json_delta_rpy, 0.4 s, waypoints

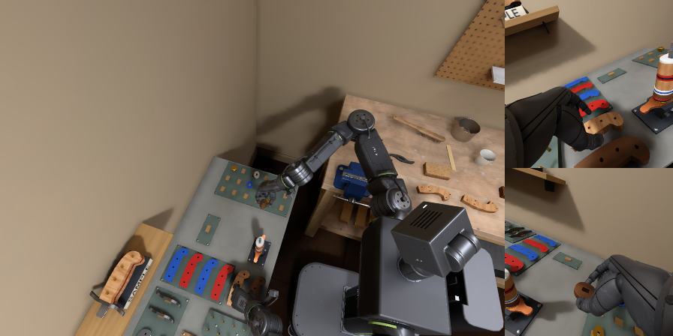R 482 -185 146, 6 41 -91, 99 -10 2, 14, tips 13 21 104, 13 57 105, 6 37 53, -9 36 47, -18 36 43. L 474 122 83, 0 -40 -92, -99 12 -5, 24, tips 13 -14 104, 13 -64 106, 6 -36 62, -8 -34 55, -18 -33 50. Base. Camera 409 237 1122, 14 -50 -86, -97 -25 -1

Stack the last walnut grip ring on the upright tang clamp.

{"right": {"position": {"x": -18.5, "y": 123.4, "z": 49.1}, "rotation": {"roll": 0.1, "pitch": 0.5, "yaw": 0.0}, "grip": 0.00, "thumb": {"thumb_x": 0.9, "thumb_y": 14.2, "thumb_z": -3.5}, "index": {"index_x": 1.6, "index_y": -13.6, "index_z": -4.0}, "middle": {"middle_x": 0.0, "middle_y": -0.5, "middle_z": 0.6}, "ring": {"ring_x": -0.1, "ring_y": 0.1, "ring_z": -0.3}, "little": {"little_x": 0.3, "little_y": 0.0, "little_z": 0.1}}, "left": {"position": {"x": 0.1, "y": 0.2, "z": 0.0}, "thumb": {"thumb_x": -0.1, "thumb_y": -0.1, "thumb_z": 0.0}, "index": {"index_x": -0.1, "index_y": -0.2, "index_z": 0.0}, "middle": {"middle_x": 0.0, "middle_y": -0.2, "middle_z": -0.3}, "ring": {"ring_x": 0.0, "ring_y": -0.1, "ring_z": -0.8}, "little": {"little_x": 0.1, "little_y": 0.0, "little_z": 0.1}}, "base": {"forward": -0.1, "left": -0.1, "turn_left": 0.0}}
